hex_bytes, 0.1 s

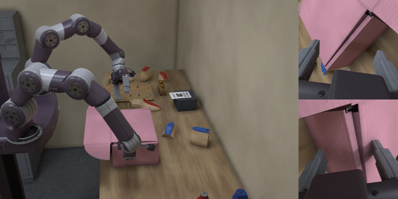R -88 846 1144, -10 67 74, -5 -74 67, 80. L -135 770 1492, 14 67 -73, -49 69 53, 94. Base. Camera 949, 0 47 88, 100 0 0

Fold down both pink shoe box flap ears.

8008008008008008002628127FA7C28207EC720000800800800
